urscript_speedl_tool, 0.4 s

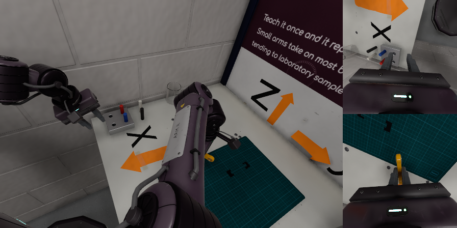R 159 521 315, 12 99 2, -55 9 -83, 10. L -223 452 374, 24 95 21, -82 32 -47, 38. Camera 1378, 6 72 69, 100 -9 0

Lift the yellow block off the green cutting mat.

speedl(in_tool([-0.118, 0.039, -0.011, -0.01, -0.04, -0.72]), a=5) # right
rq_move(255) # right
speedl(in_tool([0.041, 0.003, 0.004, 0.14, -0.01, -0.36]), a=5) # left
rq_move(166) # left
